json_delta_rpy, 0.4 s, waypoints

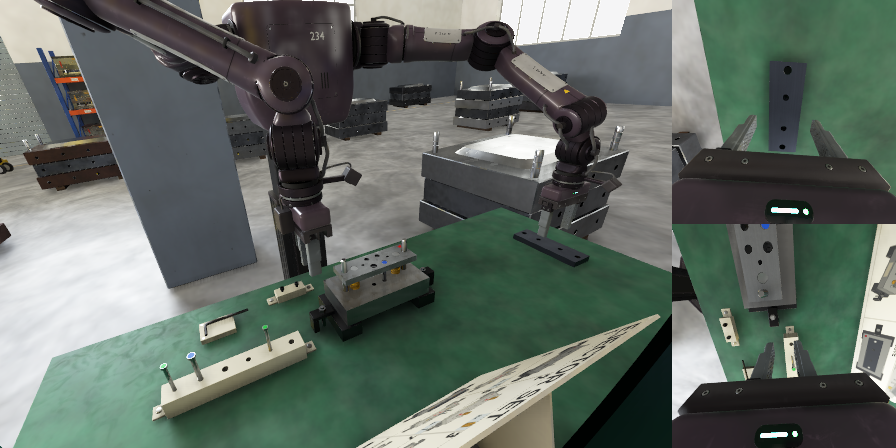R 467 -153 179, 0 0 -100, 100 0 0, 27. L 496 515 66, 0 0 -100, -5 -100 0, 78. Base. Camera 901 -290 481, -82 36 -45, 44 90 -7

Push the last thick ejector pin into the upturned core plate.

{"right": {"position": {"x": 10.6, "y": -145.6, "z": -18.1}, "rotation": {"roll": -0.2, "pitch": 0.1, "yaw": 0.0}}, "left": {"position": {"x": 0.0, "y": -0.2, "z": 0.1}}}
